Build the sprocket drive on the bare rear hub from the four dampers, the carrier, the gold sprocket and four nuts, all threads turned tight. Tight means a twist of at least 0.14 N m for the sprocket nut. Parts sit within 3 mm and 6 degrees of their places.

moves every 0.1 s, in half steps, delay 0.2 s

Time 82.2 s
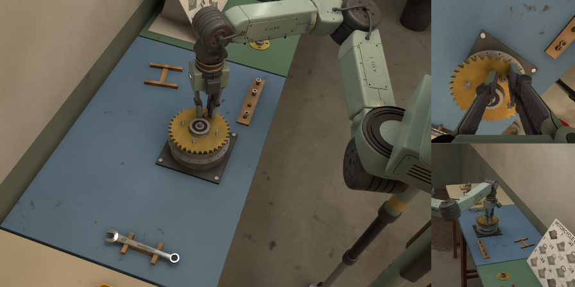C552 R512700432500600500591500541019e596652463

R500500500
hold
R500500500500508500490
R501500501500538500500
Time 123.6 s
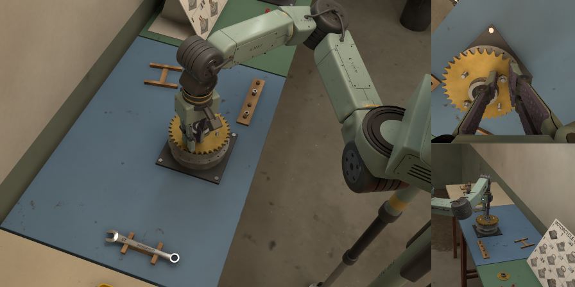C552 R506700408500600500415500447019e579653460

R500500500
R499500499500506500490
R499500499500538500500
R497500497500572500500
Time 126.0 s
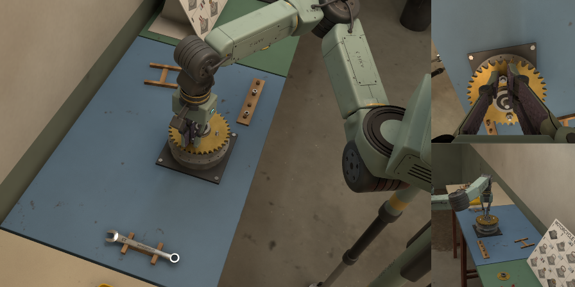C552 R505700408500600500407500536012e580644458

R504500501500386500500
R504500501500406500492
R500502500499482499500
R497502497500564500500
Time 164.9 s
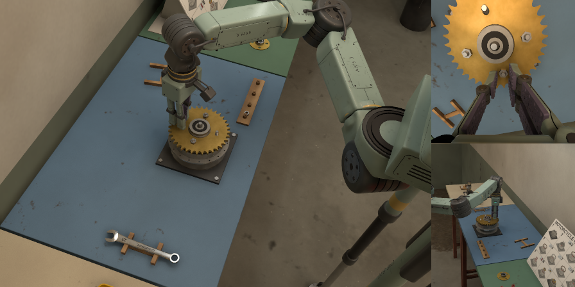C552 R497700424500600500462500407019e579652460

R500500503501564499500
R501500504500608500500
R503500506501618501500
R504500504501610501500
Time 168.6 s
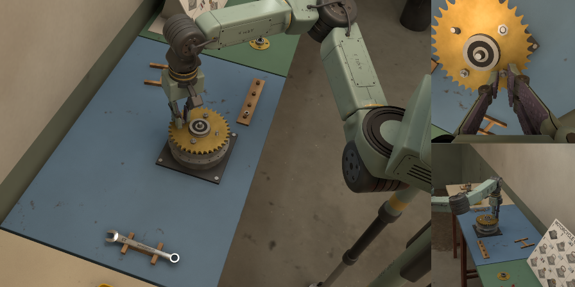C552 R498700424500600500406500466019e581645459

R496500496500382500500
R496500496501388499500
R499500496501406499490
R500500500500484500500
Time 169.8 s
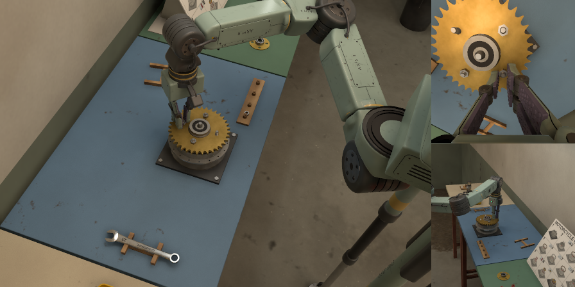C552 R498700424500600501406500466017e581646459

R496500496501386499500
R497500494501386499500
R499500496500406500490
R500500500500482500500
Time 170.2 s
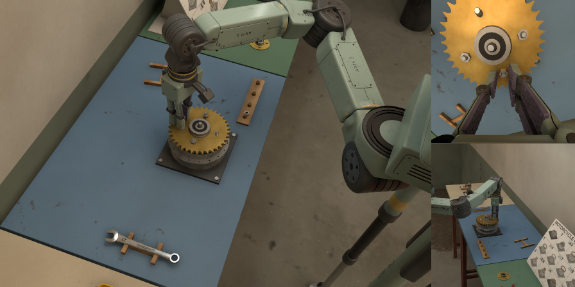C552 R497700424500600501453501412019e578653460

R500500503500564500500e508478497
R501500504500608500500
R503500506500616500500
R504500504500614500500
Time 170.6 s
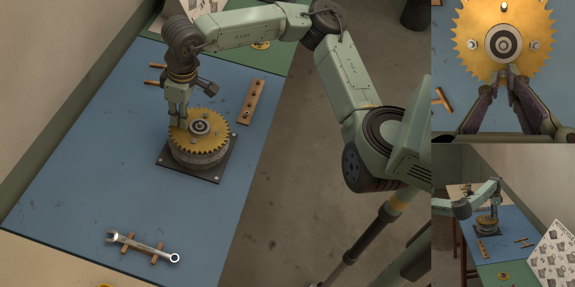C552 R497700424500600500451500413013e579651460

R503500503501594501510
R500500500501518501506
R497500500500438500500
R496500496500392497500
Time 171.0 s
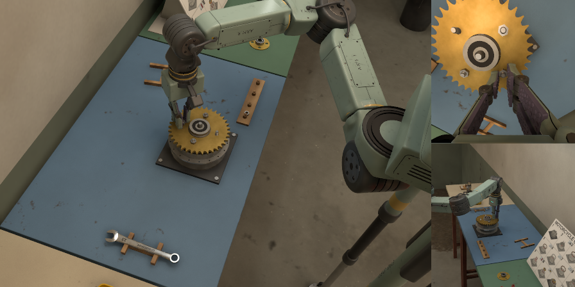C552 R498700424500600500406500466014e581646459

R496500496501382499500
R497500494500384500500
R499500496500404500490
R500500500500482500500
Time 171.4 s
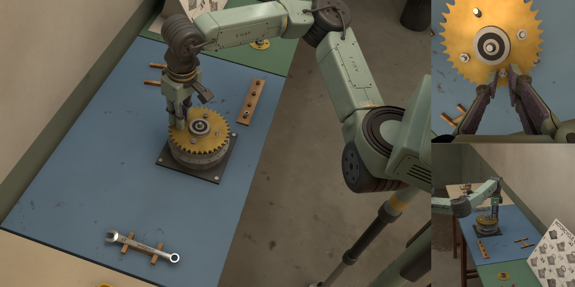C552 R497700424500600501453501412019e579653460

R501500501500562500500
R503500506500608500500
R504500504500616500500e513462493
R504500504500614500500
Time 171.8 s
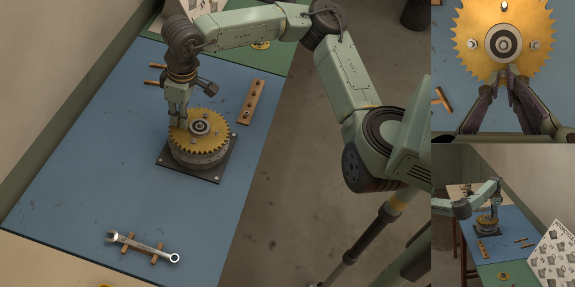C552 R497700424500600500451500413013e579651460

R504500501500596500510
R500500500500520500506
R499500499500438500500
R496500499500392500500
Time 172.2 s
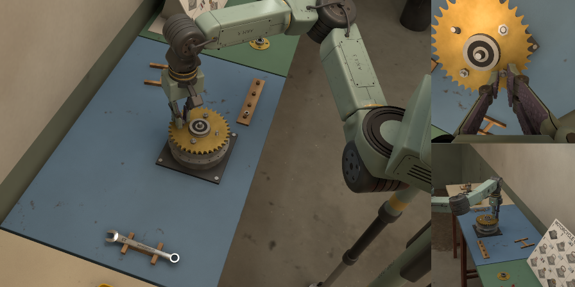C552 R498700424500600500406500466014e581646459

R496500496501384499500
R496500496501396499500
R499500496500414500500
R499500499500448500500
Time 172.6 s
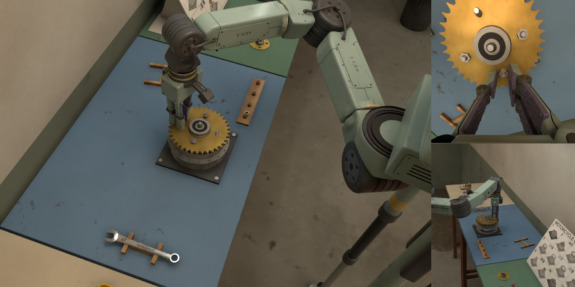C552 R497700424500600500452501412019e578652460

hold
R500500500
hold
hold
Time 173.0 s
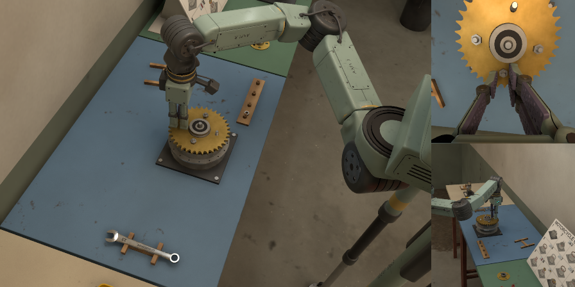C552 R497700423500600501482501402019e578654460

hold
R500500500500536500490
R501500501500576500500
R503500503500602500500
R504500504501610501500
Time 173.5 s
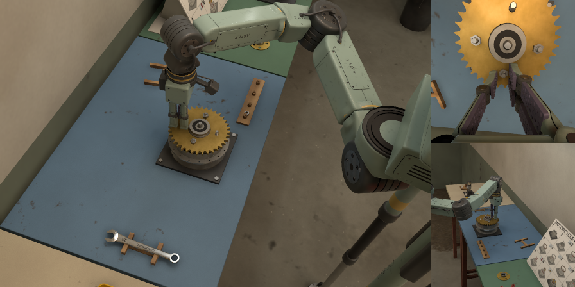C552 R497700423500600501466501406017e578652460

R504500504501612501500
R503500503500596500505
R500500500500520500500
R497500500500438500500
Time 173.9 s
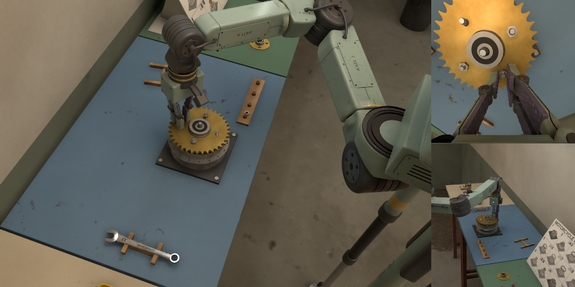C552 R498700424500600501410501456013e581647459

R496500496500390500500
R496500496500382500500
R497500494500386500500
R500500497500406500490
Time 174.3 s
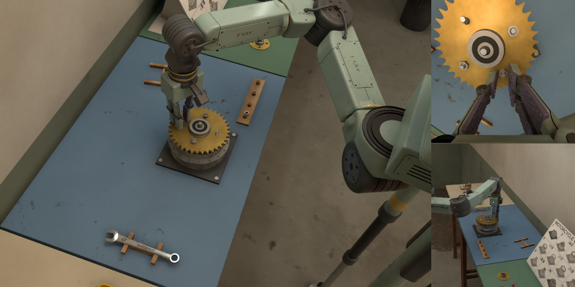C552 R498700424500600501437500423018e579652460

R500500500500480500500
R500500503500562500500e504476496
R501500504500608500500
R503500506500616500500
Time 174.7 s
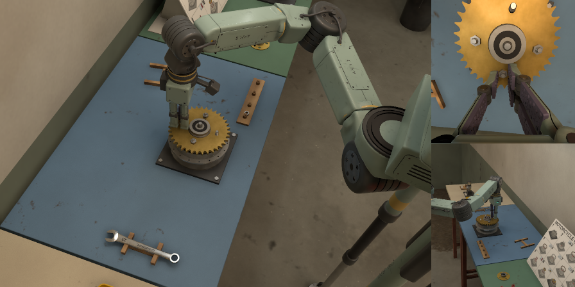C552 R497700424500600500469500405014e579653460

R504500504500614500500
R504500501500594500510
R500500500500520500505
R497500497500436500500
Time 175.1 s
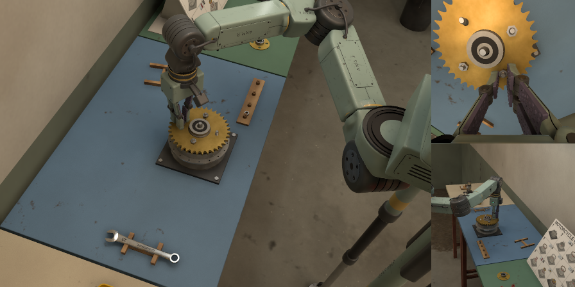C552 R498700424500600500410500456012e581647459

R494500497500392500500
R497500497500384500500
R499500496501386499500
R499500496501408499491
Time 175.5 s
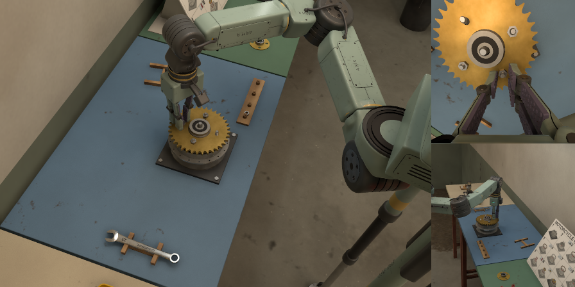C552 R497700424500600500436500423018e579652460

R499500499500482500500
R500500503500562500500
R501500504500606500500
R504500504501614501500
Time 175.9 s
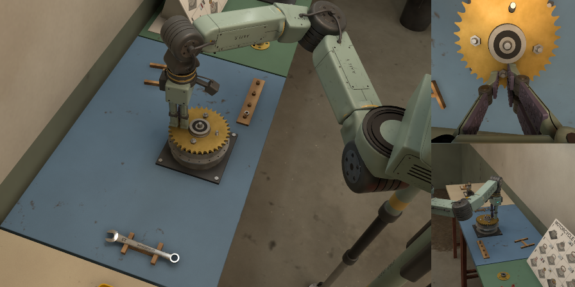C552 R497700424500600500468500405013e578653460

R504500504501614501500
R504500501500596500510e513466493
R500500500500520500506
R499500499500438500500
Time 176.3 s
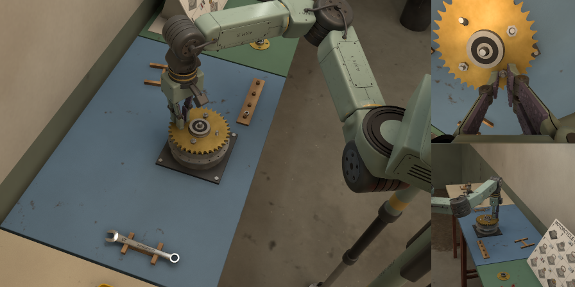C552 R498700424500600501410500456012e581647459

R497500497500390500500
R496500496500384500500
R496500496501386499500
R497500497501404499490
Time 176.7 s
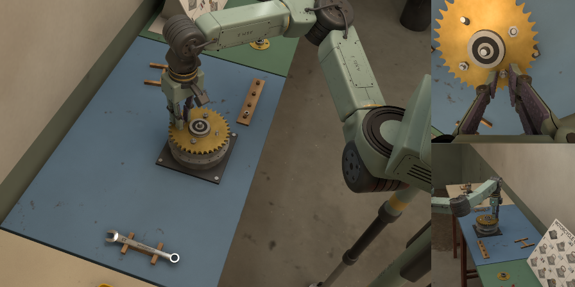C552 R498700424500600500436500423019e579652460

R500500500500480500500
R501500501500562500500
R504500504500608500500
R504500504500616500500
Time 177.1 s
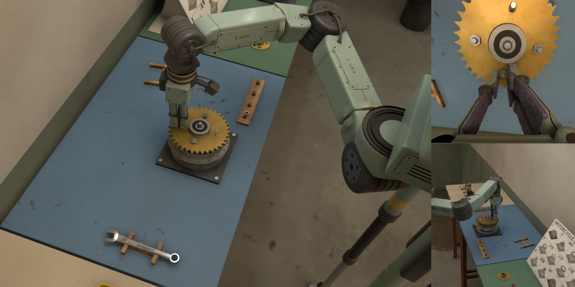C552 R497700423500600500469500405013e579653460

R504500504500614500500
R504500501500596500510
R501500501500524500506
R499500499500444500500
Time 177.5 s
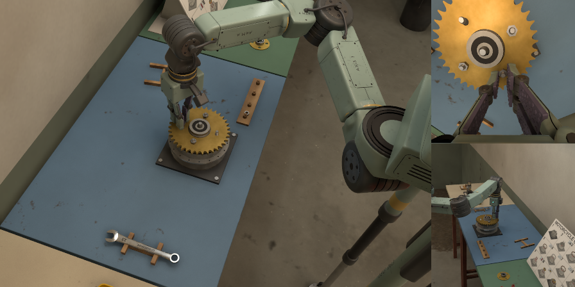C552 R498700424500600500410500456012e581647459

R496500496500396500500
R496500496500386500500
R497500497501394499500
R497500497501406499500
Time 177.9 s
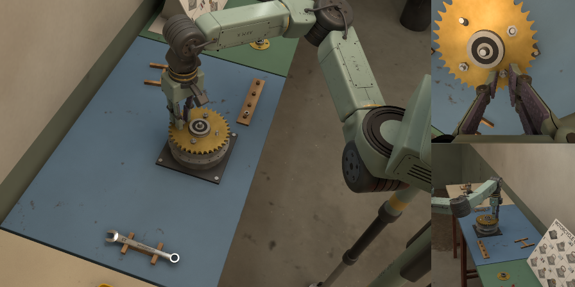C552 R498700424500600500433500425019e579652460

R497500497500442500500
R499500499500480500500
hold
hold
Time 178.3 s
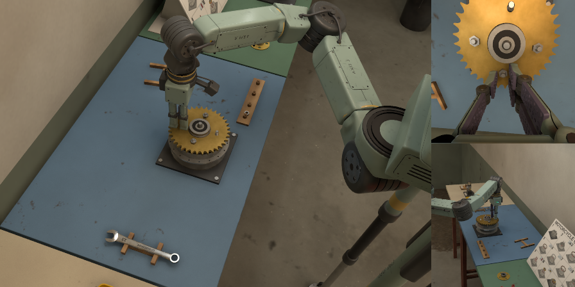C552 R497700423500600500481500402019e578655461

R500500500500508500488
R501500501500516500500
R501500501500524500500
R501500501500528500500
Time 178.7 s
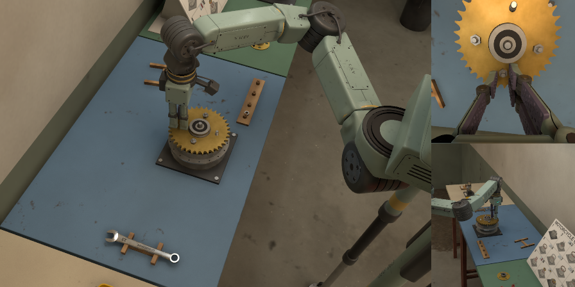C552 R497700423500600501478501402016e578655461

R501500501500530500500
R501500501500532500500
R501500501500536500500
R501500501500538500500
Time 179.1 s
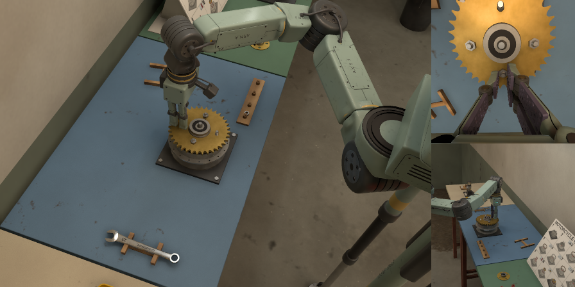C552 R497700424500600501460501408013e578653460

R501500501500532500500
R500500500500496500500
hold
hold
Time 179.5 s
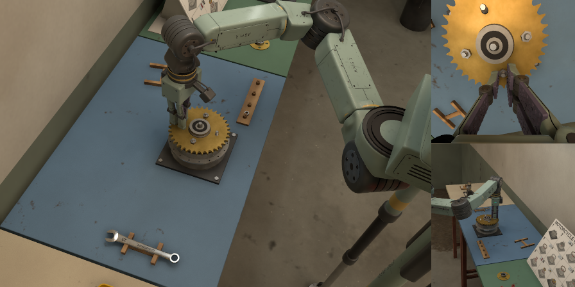C552 R498700424500600501441500419012e579652460

hold
hold
R499500499500498500510
R499500499500498500506
R500500500
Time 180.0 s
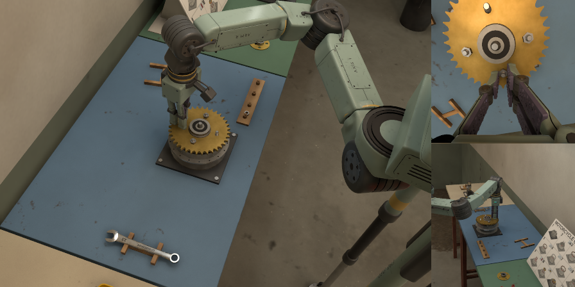C552 R497700424500600501447501415012e579653460

hold
hold
hold
R501472501500506500500
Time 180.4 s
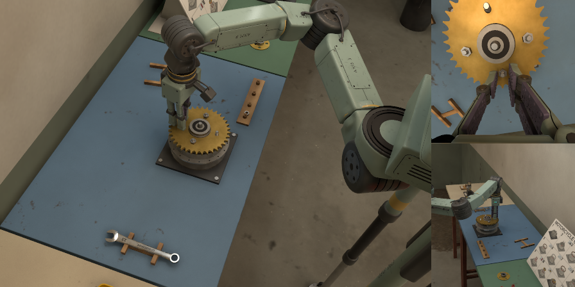C552 R497700424500600501447501415018e579653460

R507448504500518500500
R520452511500550500500
R533474521500582500504
R538492524500598500500
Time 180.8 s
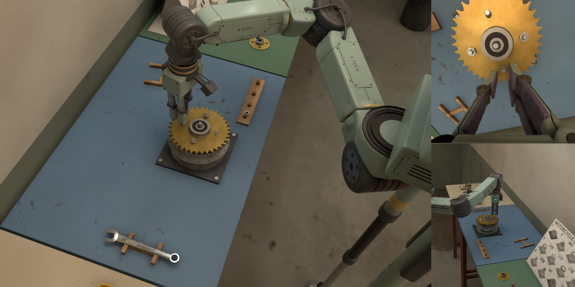C552 R499693425500600501434501425018e581648460

R540498525500602500500
R541500524500604500500
R540500525500604500500
R541502524500604500500e552482495
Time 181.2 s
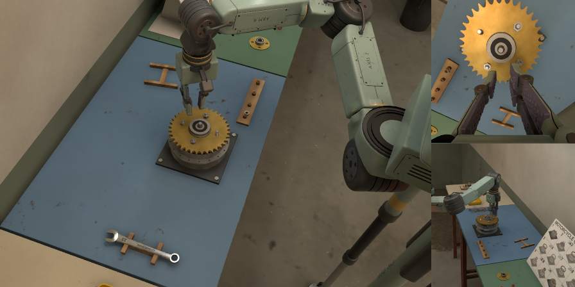C552 R507692430500600501401500487022e592642459

R540500525499606501500e549494498
R540500522500604500500e549498498
R538502524500602500500e544510501
R538508524500602500500e545502497
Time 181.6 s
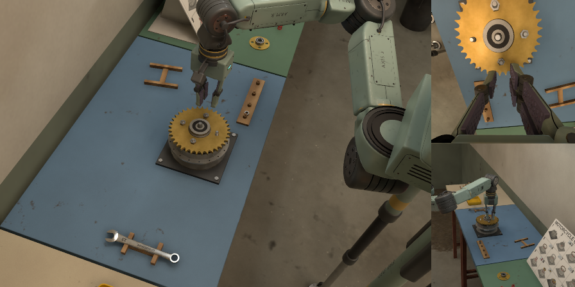C552 R516692435500600500419500558022e603639458

R537512522500600500500e545496494
R537514522500602500500e542506497
R536518521500602500500e541506495
R533522521500600500500e537510497
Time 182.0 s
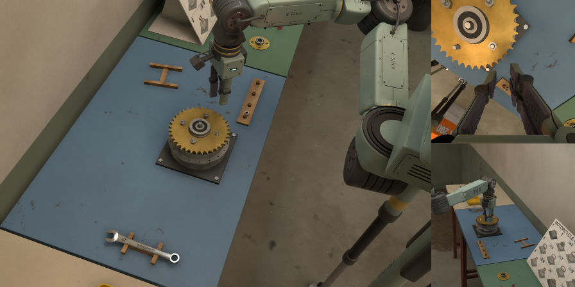C552 R524694440500600500479500598022e612640458

R534526519500604500500e535512495
R531528519500604500500e535504493
R531530519500604500500e537496488
R531528519500602500500e534512494
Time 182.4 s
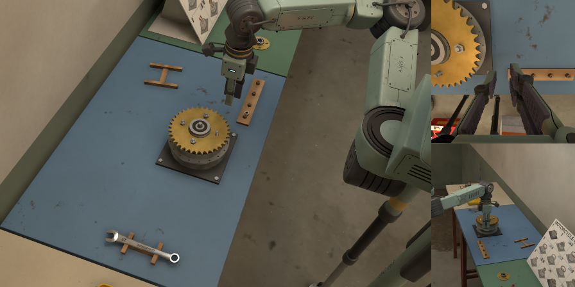C552 R531699444500600500550500587022e620642457

R533530518500606500500e535510493
R530530518500604500500e532494487
R531528519500604500500e532502490
R528524517500594500500e530518495
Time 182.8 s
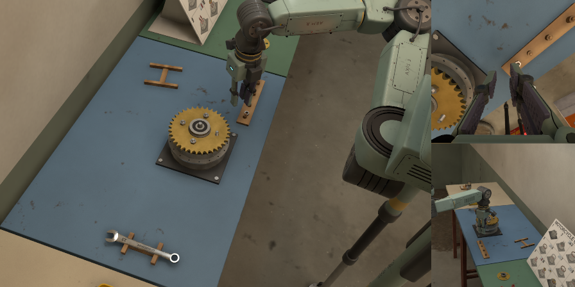C552 R537706448500600500596500529022e627642455

R526524514500582500500e525512494
R519526513500560500500
R511522508500540500500
R506514503500520500500
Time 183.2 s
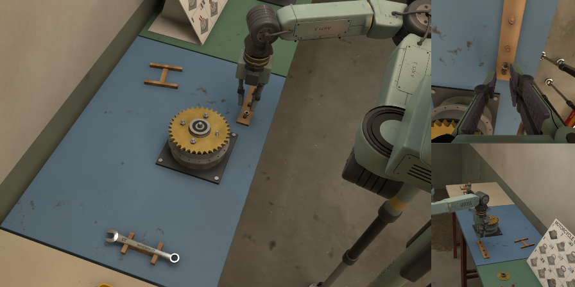C552 R542711451500600500596500472022e633645454

hold
hold
hold
R500494500500478500500
R500486500500454500500
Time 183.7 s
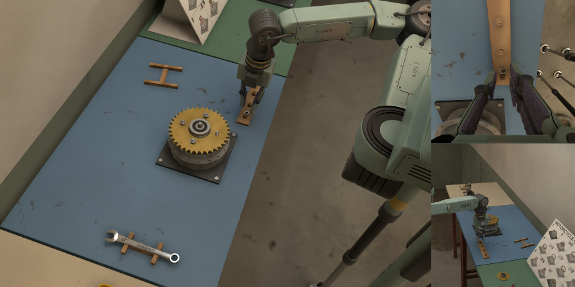C552 R543713452500600500593500463022e633644453

R499488501500426500500
R499496501500406500500
R501500501500392500500
R501500501500390500500
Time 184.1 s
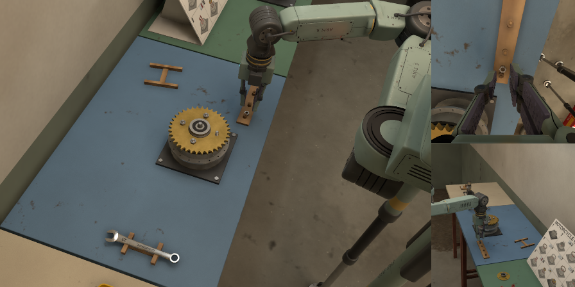C552 R543711452499600500600500502022e634648454

R501500501500388500500e499538510
R499500501501390499500
R499500501501390499500
R500500500500388500500
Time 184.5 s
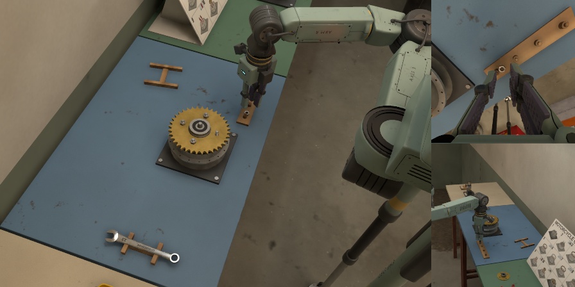C552 R543711452499600500570501572022e633655456

R501502501500388500500
R501500501500390500500
R500500500500390500500
R500500500500392500500e499508501
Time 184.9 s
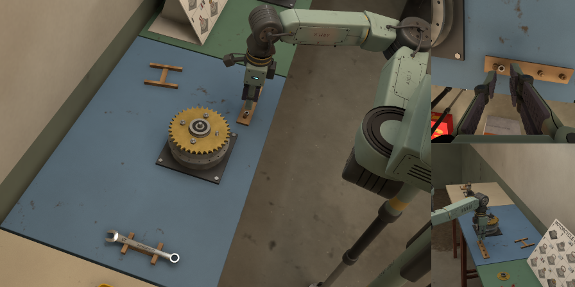C552 R543711452500600500497500600022e633661457

R500500500501398499500e497494500
R501502501501406499500
R500508500500430500500
R500516500499456499500
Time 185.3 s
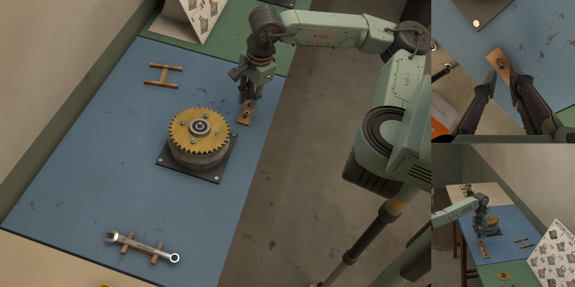C552 R543711452500600500429500571022e633662458

R500512500499480499500
R500504500500494500500
hold
hold
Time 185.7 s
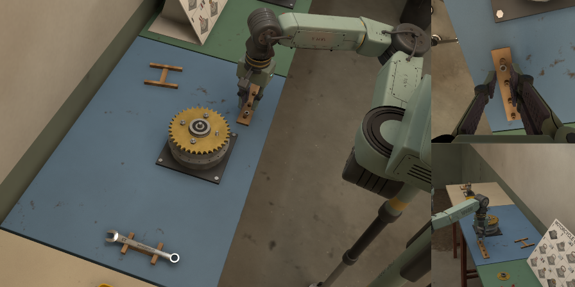C552 R543713453501600500413501549022e632664458

R501514501500498500497
R501528501500496500500
R501534501500496500500
R500530500
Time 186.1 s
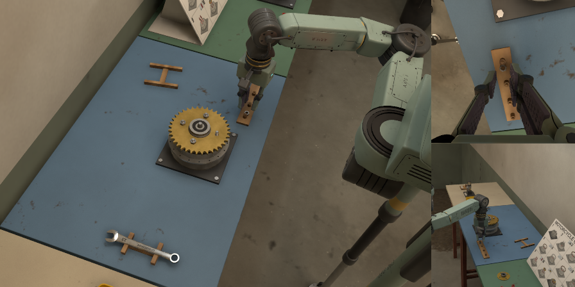C552 R543715453500600500412500547021e633666458

R500518500
R500508500
hold
hold
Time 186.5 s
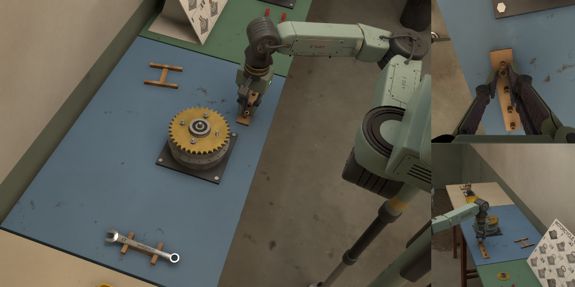C552 R543720453500600500411500546019e633668458

R500500500500500500487
hold
hold
hold
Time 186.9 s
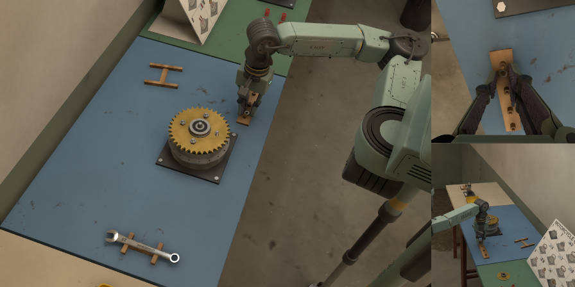C552 R543720453500600500411500546015e633668458

hold
hold
hold
hold
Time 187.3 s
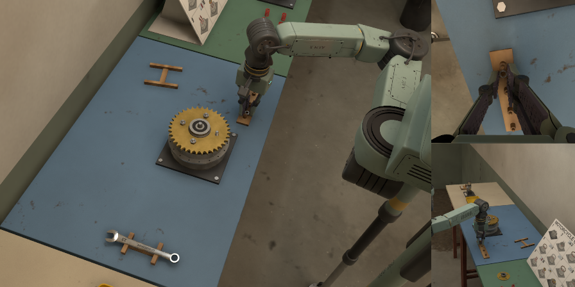C552 R543720453500600500411500546012e633668458

hold
hold
R497472497500504500500
R493444490500512500500
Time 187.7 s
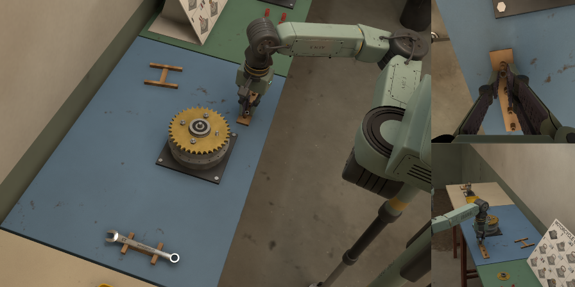C552 R543720453500600500411500546012e633668458

R481428470500534500500
R470432451500556500500
R464438440500568500500
R460440435500574500500
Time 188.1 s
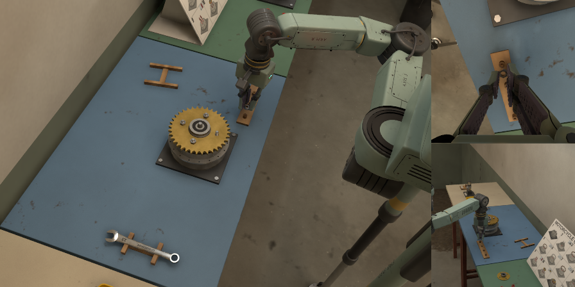C552 R541709449500600500420500560012e629659459

R461446434499574501500
R460454433499574501500
R457466430499572501500
R453478426499572501500e432460498
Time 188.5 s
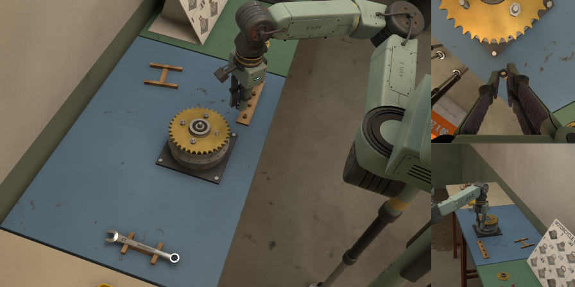C552 R533697435500600501461499592012e618645458

R455490428499568501500e431480502
R460500435499562501500e431502508
R474514458499542499500e451510508
R486524475499524499500e470508505
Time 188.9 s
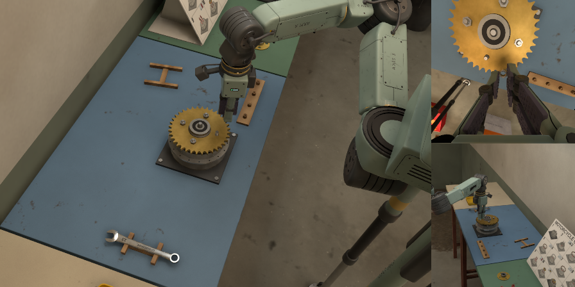C552 R524693420500600501509499600012e604639458

R493520490499510501500e490504502
Re499504501
hold
R500500500500500500500
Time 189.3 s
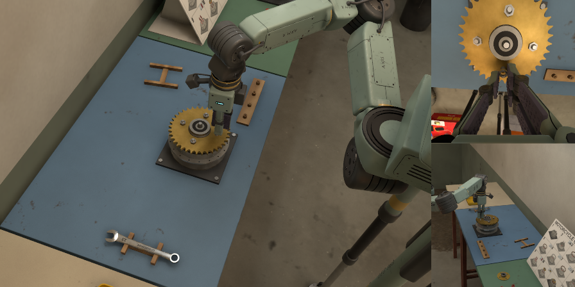C552 R521696415500600500525500597012e600640459

hold
R503502500
R503504500
R503508500
R500508500
